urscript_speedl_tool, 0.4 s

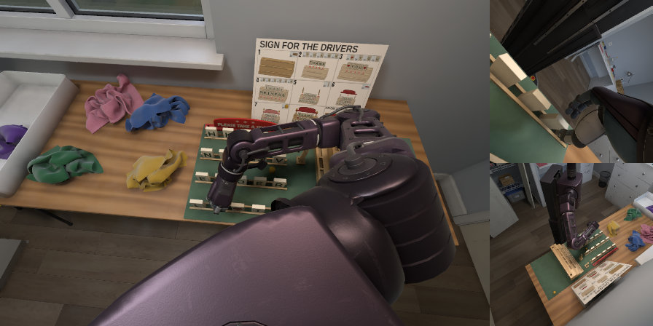R -73 563 156, -34 93 12, -17 6 -98, 26, tips 13 20 104, 20 58 105, 5 59 105, -8 34 55, -18 33 50. Base. Head -32 64. Camera 656, 0 90 44, 100 0 0

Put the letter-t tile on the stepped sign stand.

speedl(in_tool([-0.016, 0.013, 0.018, -0.03, -0.03, -0.10]), a=5)
rq_move(174)
set_thumb([0.000, 0.000, 0.000])
set_index([0.000, 0.000, 0.000])
set_middle([0.000, 0.000, 0.000])
set_ring([0.000, 0.000, 0.000])
set_little([0.000, 0.000, 0.000])
set_base([0.000, 0.000, 0.000])
set_head([0.00, 0.00])
